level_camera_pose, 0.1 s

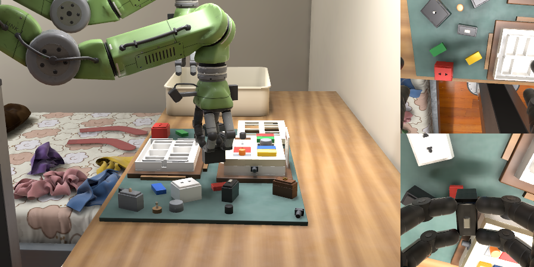R 22 340 1095, 0 100 0, -28 0 96, 16, tips 18 -16 130, 18 16 130, -18 16 130, -18 -16 130. L -36 212 1426, 0 100 0, -5 0 -100, 126, tips 18 74 147, 18 -74 147, -18 -74 147, -18 74 147. Base. Camera 430, 0 27 96, 100 2 0
R505585524500600500472500596016t500500500i500500500m500500500r500500500 L491553606500600500495500400126t500500500i500500500m500500500r500500500 B500500500

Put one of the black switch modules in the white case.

R496585535500600500489500599002t500506496i500489494m500490495r500511494
